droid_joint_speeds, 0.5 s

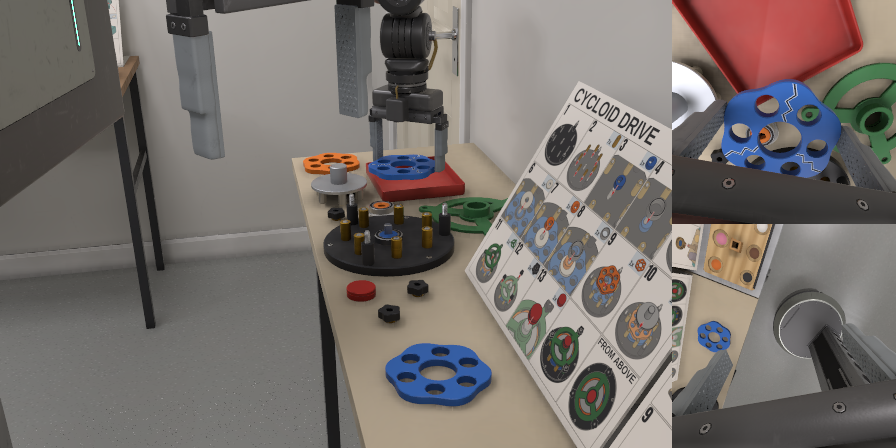R joints 145 28 -122 130 -57 35 -131, 395 -203 378, 0 0 -100, -66 -76 0, 110. L joints 92 70 -114 81 -67 5 -16, 444 606 81, 0 -1 -100, 89 -45 1, 109. Torso joints 796. Base. Camera 491 -701 511, -12 91 -38, 99 11 -5

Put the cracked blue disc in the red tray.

[0.01, 0.00, 0.00, 0.00, 0.00, 0.01, 0.00, 0.00, -0.16, -0.27, -0.30, -1.04, 0.24, 0.58, -0.81, 0.09, -0.003, 0.000, 0.000, 0.000]
